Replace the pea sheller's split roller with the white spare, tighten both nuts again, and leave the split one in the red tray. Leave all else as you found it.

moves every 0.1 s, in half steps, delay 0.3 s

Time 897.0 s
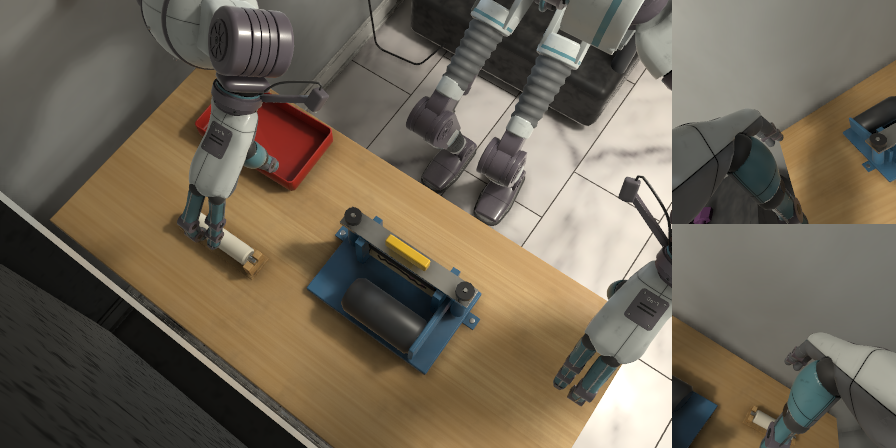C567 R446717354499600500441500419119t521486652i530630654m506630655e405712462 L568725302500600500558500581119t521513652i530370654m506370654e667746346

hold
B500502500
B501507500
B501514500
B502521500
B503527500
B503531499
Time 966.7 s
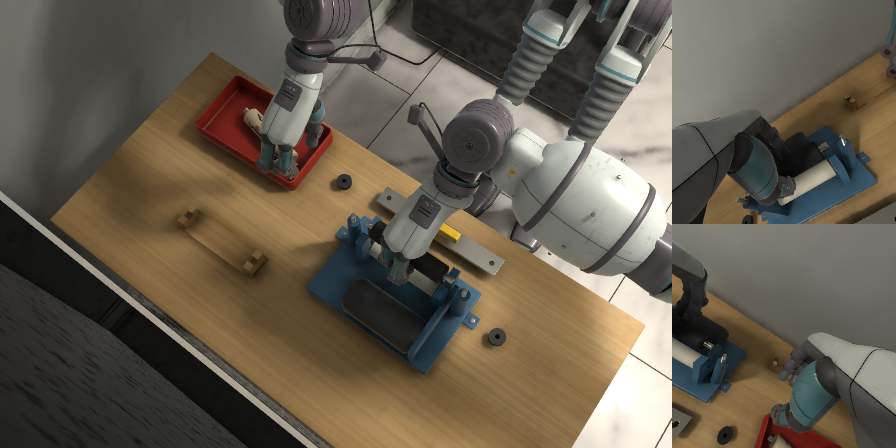C567 R465742387500600500440500420041t521527653i530589655m506589654e430669511 L508749344500600500560500580029t521467653i530418655m505418655e624709308

L501530504
L501532502
L500532500
L500532500e505512503
L500530500e505510503
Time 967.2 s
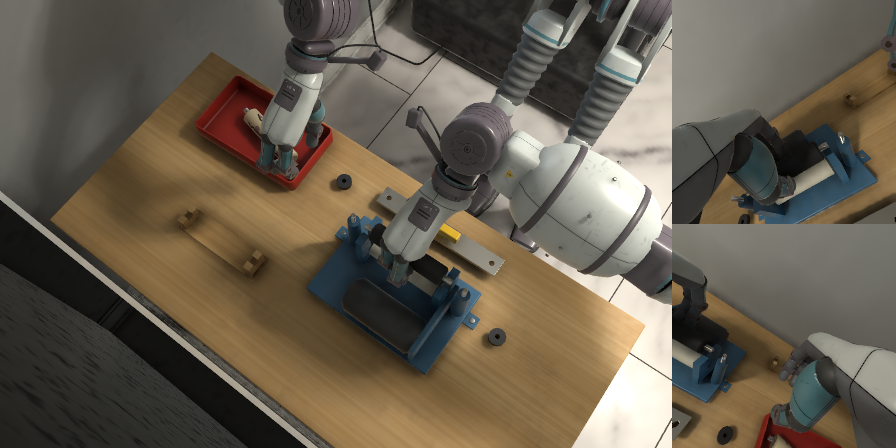C567 R464742387500600500440500420041t521527653i530589655m506589654e430669511 L508752345500600500559500581029t521467653i530418655m505418655e624712309

L500526500e505510503
L501516502
hold
L500502500t501484496i500509498m501507498
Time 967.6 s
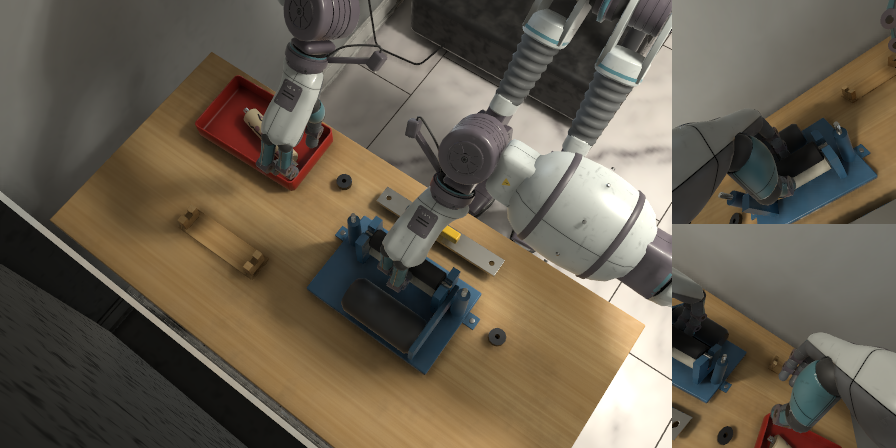C567 R465742387500600500440500420041t521527653i530589655m506589654e430669511 L508759345500600500559500580029t521467653i530418655m505418655e625715310

hold
L500498500
Lm500507497
hold
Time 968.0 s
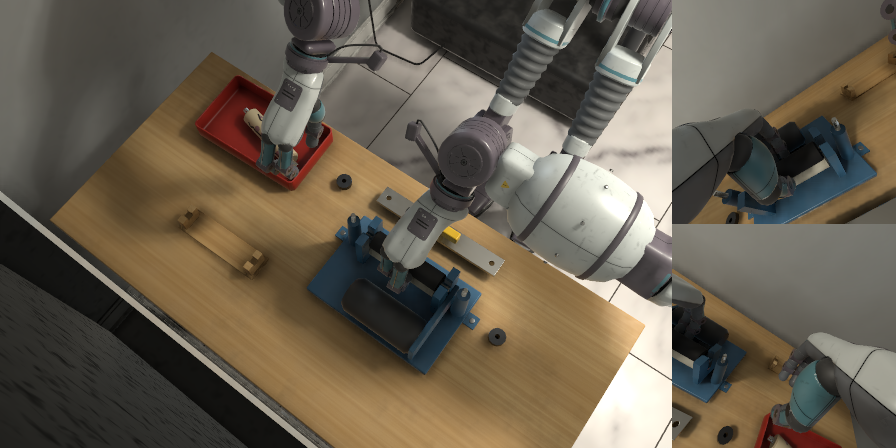C567 R465742387500600500440500420041t521527653i530589655m506589654e430669511 L508761345500600500559500580029t521467653i530418655m506418655e625716310

L500500500
Lt500486497i499508498m500506498
L500502500t500494499i500503499m500503499
L500504500t500501500i501500500m501500500
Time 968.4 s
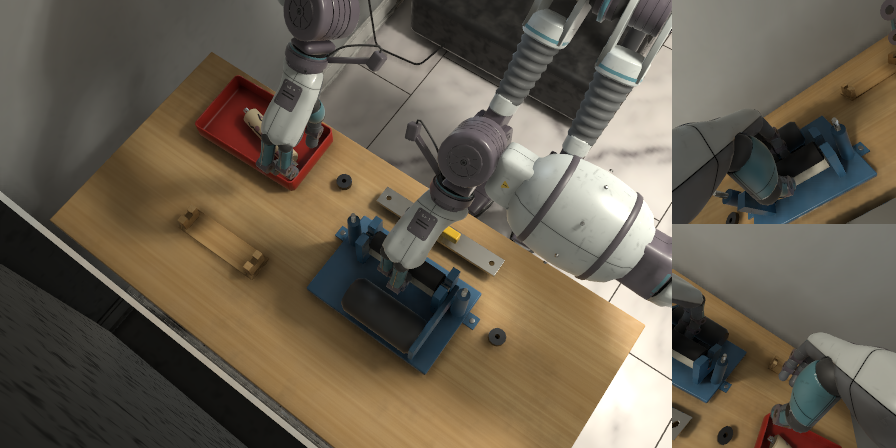C567 R465742387500600500440500420041t521527653i530589655m506589654e430669511 L508761345500600500559500581029t521467653i530418655m506418655e625716310

Li500499500m500499500
Li500499500m500499500
Lt500501500i500499500m500499500
L500498500t500502500i500498500m500498500
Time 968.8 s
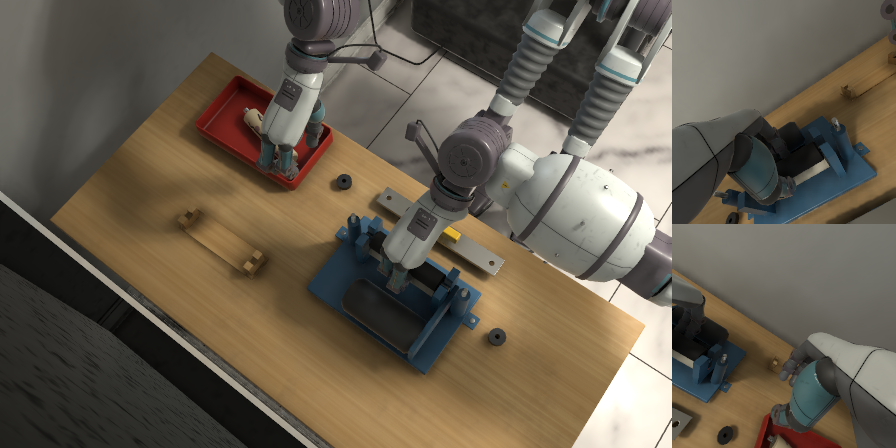C567 R465742387500600500440500420041t521527653i530589655m506589654e430669511 L508761345500600500559500581030t521468653i530418655m506417655e625716310

L500480500t500506500i500494500m500494500
L500458500t500505500
L506444509t500502500
L516440523e494470491
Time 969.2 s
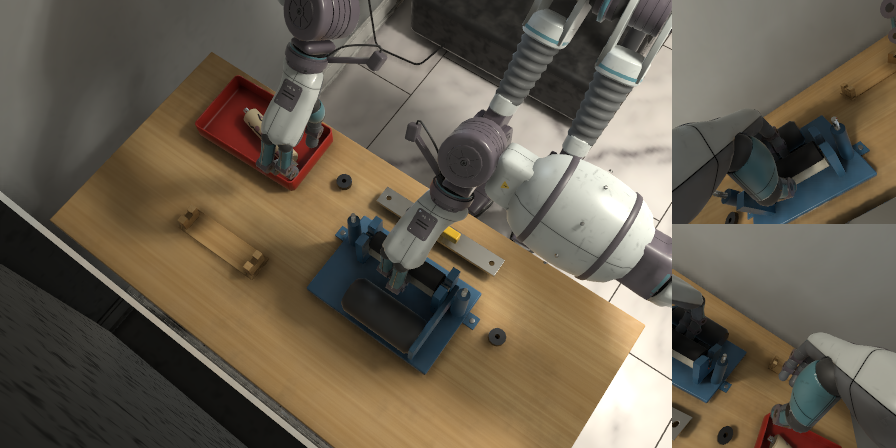C567 R465742387500600500440500420041t521527653i530589655m506589654e430669511 L508761345500600500559500581034t521470653i530416655m506416655e625716310

L535456546e497478495
L554480570e500496500
L561518581e502522506
L557546574e503536510
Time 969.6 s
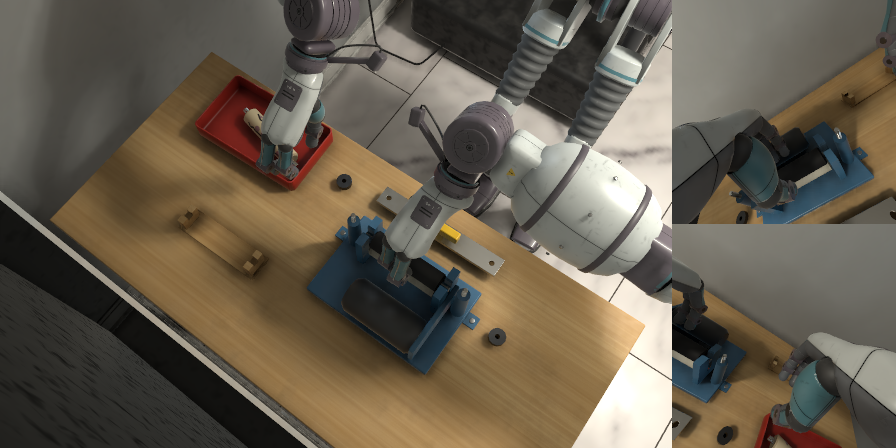C567 R465742387500600500440500420041t521527653i530589655m506589654e430669511 L509751347499600500559500581043t521474653i530410655m506410655e624712309

L538560550501500498500e505540511
L519556526e507534511
L506538509e504520507
L502518501
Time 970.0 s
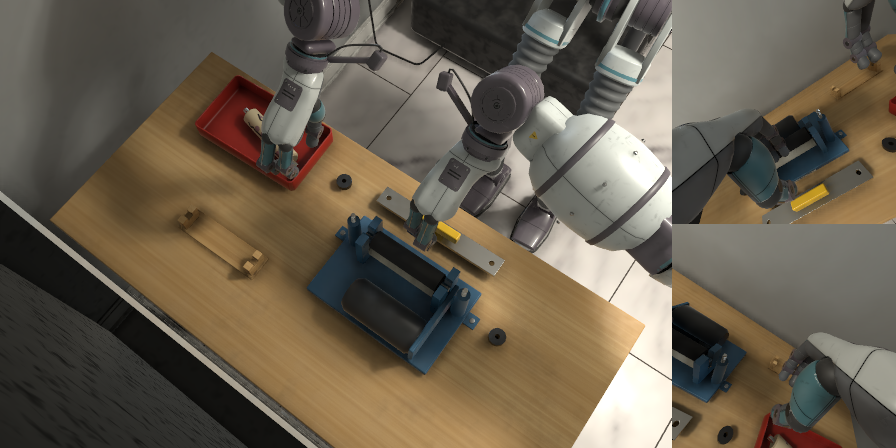C567 R465742387500600500440500420041t521527653i530589655m506589654e430669511 L520753362499600499559501581043t521473653i530410655m506410655e625714310

hold
hold
hold
L498500501
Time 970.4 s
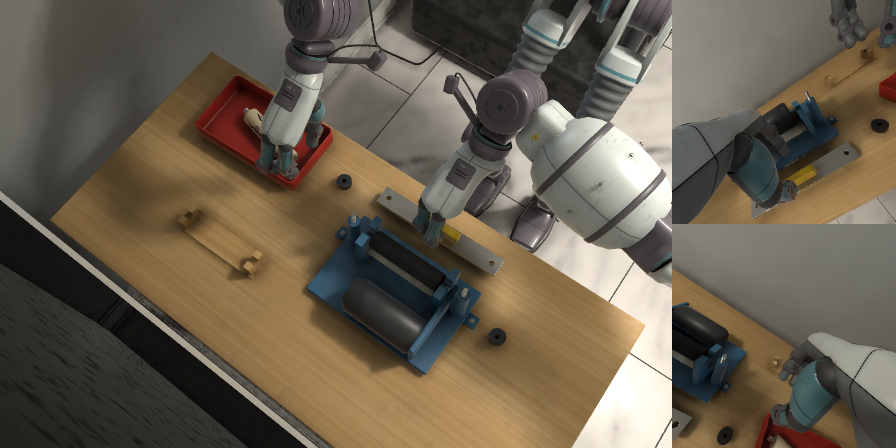C567 R465742387500600500440500420041t521527653i530589655m506589654e430669511 L523761365500600500559500581043t521473653i530410655m506410655e626719311

L500506500t500496500i500504500m500504500
L501516502500498500500i500503499m500502499
L503528503500496500500t501485497i499510498m500506498
L501538504t500498500i500503500m500503500
L500542500t501495499i500503500m500502500
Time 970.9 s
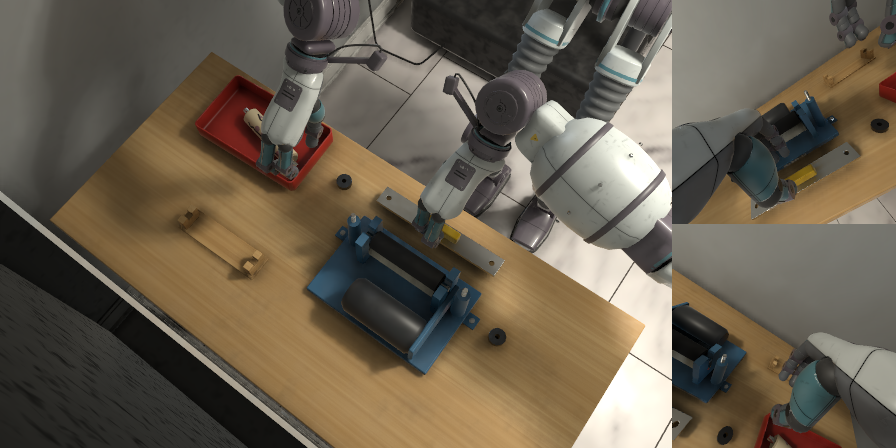C567 R465742387500600500440500420041t521527653i530589655m506589654e430669511 L523761365500600500559500581039t521472653i530412655m506412655e626719311

L500540500t500505501i500498501m500499501e507512504
L502528499m499500500
L502516499m499500500
L500504500m500501500
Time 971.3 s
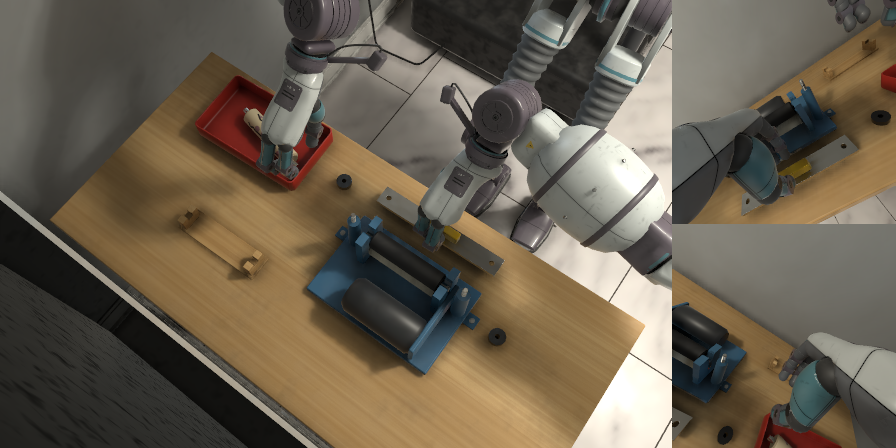C567 R465742387500600500440500420041t521527653i530589655m506589654e430669511 L523769365500600500558500582027t522464652i530418654m506416654e627724313

hold
hold
hold
hold
L498500501
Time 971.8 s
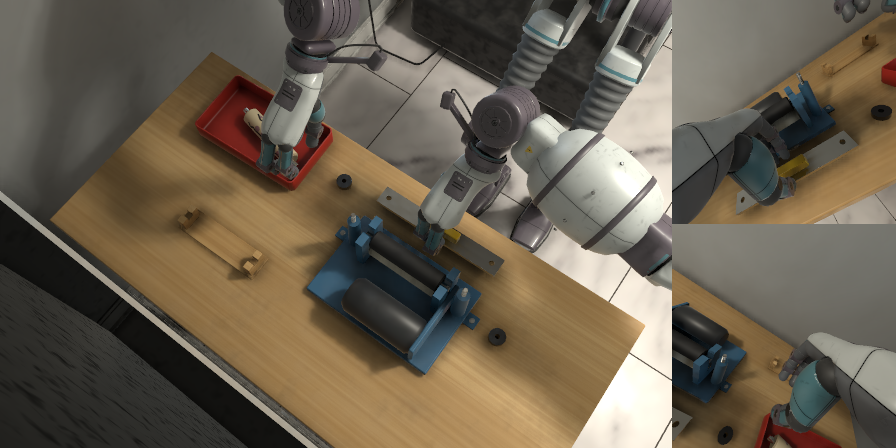C567 R465742387500600500440500420041t521527653i530589655m506589654e430669511 L523772365500600500558500581032t522468653i530416655m506416654e627725313

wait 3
Lt500498500i500503500m500503500
Lt500496500i500505500m500505500
Lt500496500i500505500m500505500
Lt500496500i500506500m500505500
Lt500497500i500506500m500505500
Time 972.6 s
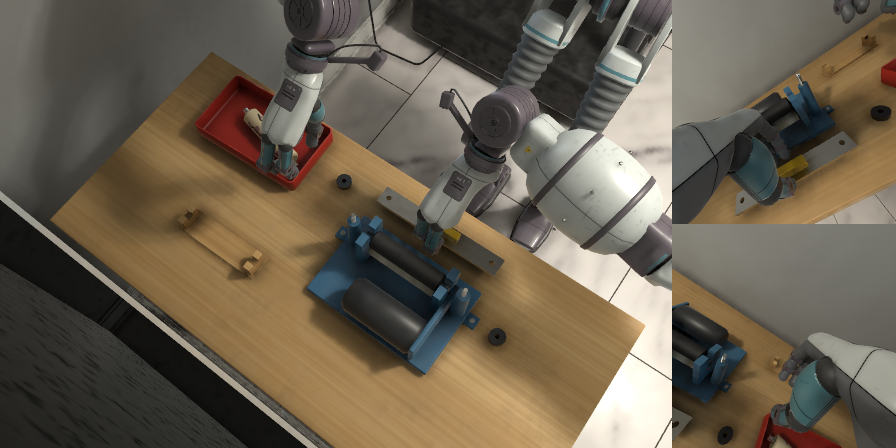C567 R465742387500600500440500420041t521527653i530589655m506589654e430669511 L523772365500600500558500581031t522468653i530417655m506417655e627725313

Lt500497500i500506500m500505500
Lt500497500i500506500m500505500
Lt500496500i500506500m500505500
Lt499501500i500501500m500502500
